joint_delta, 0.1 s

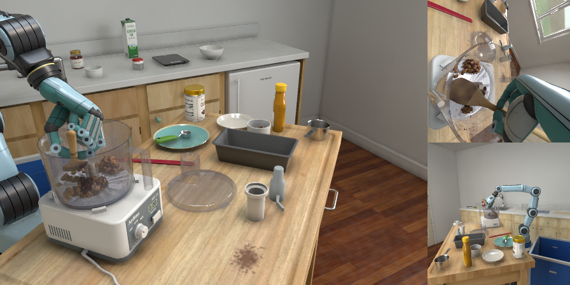R joints -23 -24 8 107 7 54 -70, 650 165 220, 45 -31 -83, 22 95 -23, 0, tips 21 43 128, 22 66 130, 8 53 75, -12 52 67, -26 50 61. Camera 1378 110 592, -80 41 -45, 46 89 -1

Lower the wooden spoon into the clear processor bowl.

R503501503504505499496500t501519489i503483489m500500501r500500500l500500500
